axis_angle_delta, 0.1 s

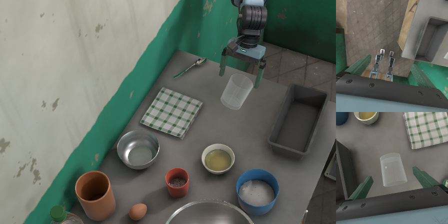R 449 -468 90, 44 0 -90, -1 -100 0, 110. L 430 -33 280, 0 0 -100, 0 -100 0, 110. Camera 1504 -48 1501, -48 -33 -81, -46 88 -8

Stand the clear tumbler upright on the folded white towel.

right position: 0.6 0.0 -3.2; rotation: 0.71 0.70 -0.06 0.2
left position: 0.1 0.0 -0.1
